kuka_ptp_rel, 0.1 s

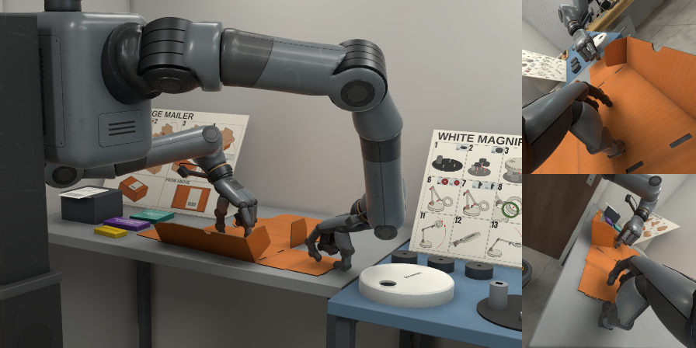R joints 66 68 -117 81 6 39 49, 514 -242 11, 4 18 -98, 18 97 18, 17, tips 17 23 108, 26 69 109, 6 44 75, -13 40 67. L joints 28 16 -27 84 58 -78 -56, 548 40 19, 0 -1 -100, -3 100 -1, 45, tips 17 -5 123, 27 -88 125, 6 -44 75, -13 -40 67. Torso joints 750. Base. Camera -765 -1060 494, 77 60 -19, 62 -79 1

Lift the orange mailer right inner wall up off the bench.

R: PTP_REL {A1 0.04, A2 0.03, A3 -0.01, A4 0.09, A5 -0.02, A6 -0.07, A7 0.02}
R: GRIP(17.7)
L: PTP_REL {A1 -0.04, A2 0.03, A3 0.03, A4 0.06, A5 0.02, A6 -0.01, A7 -0.01}
L: GRIP(54.0)
L: SET_index({index_x 0.0, index_y -1.4, index_z -0.5})
